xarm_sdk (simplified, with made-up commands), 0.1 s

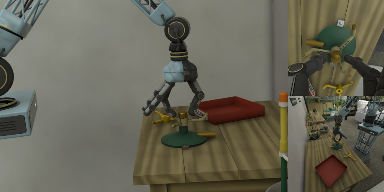R 676 -54 108, 0 0 -100, -99 11 0, 40, tips 0 -33 176, 30 125 157, 0 31 178, -30 124 157. Camera 308 -1335 466, 18 96 -22, 98 -20 -8
arm.set_servo_cartesian([676.2, -53.8, 108.4, 179.9, 0.1, -96.3])
arm.set_gripper_position(225)
arm.move_thumb(0.0, -32.9, 176.4)
arm.move_index(30.3, 125.0, 156.7)
arm.move_middle(0.0, 30.7, 178.2)
arm.move_ring(-30.3, 124.4, 157.2)

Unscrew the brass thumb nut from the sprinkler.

arm.set_servo_cartesian([676.2, -53.8, 108.3, 179.9, 0.1, -95.3])
arm.set_gripper_position(149)
arm.move_thumb(0.0, -27.5, 176.4)
arm.move_index(30.3, 124.3, 157.2)
arm.move_middle(0.0, 21.7, 178.2)
arm.move_ring(-30.3, 125.0, 157.2)
